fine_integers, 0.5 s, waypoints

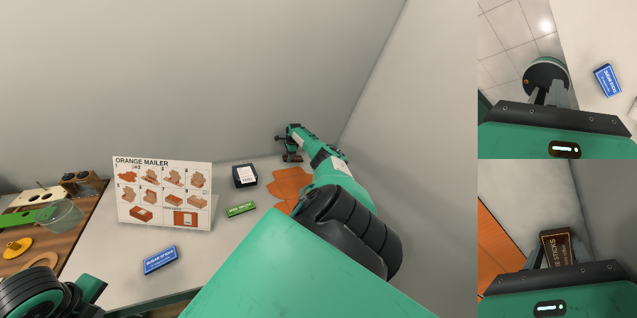R 400 -880 15, -2 0 -100, 66 -75 -1, 54. L 415 131 120, 0 0 -100, 42 -91 0, 0. Base. Head -49 40. Camera 111 -66 684, 50 -57 -65, -75 -66 0
40025,-87969,1468,-29346,-11105,303,5369,41497,13077,12030,-30636,-6832,-14,0,0,0,0,-8482,6998

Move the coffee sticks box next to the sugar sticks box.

39707,-85313,6321,-29352,-11071,345,4378,41592,12999,11939,-30646,-6881,20,0,26,-69,-1,-8473,7000
